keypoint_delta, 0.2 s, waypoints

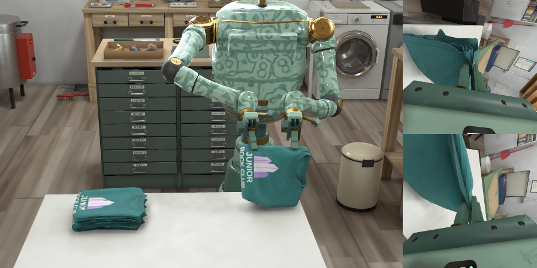R 184 807 1810, 10 50 -86, 6 -86 -50, 9. L 325 807 1816, -8 51 -86, -5 -86 -51, 8. Base. Camera 1803, 0 38 92, 100 -1 0

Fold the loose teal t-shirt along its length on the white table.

R500482494501499499500507503 L500481492500508505500500501 B500500500
